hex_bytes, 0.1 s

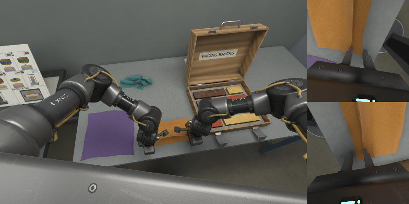R 192 761 257, -1 100 8, -15 -8 98, 30. L -27 760 214, -2 100 7, 15 7 -99, 30. Base. Head 7 57. Camera 778, 0 84 54, 100 0 0

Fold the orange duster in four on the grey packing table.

7F780F7EF8218037FFB9F8027F27F57F080C7FFBA0800800800800800
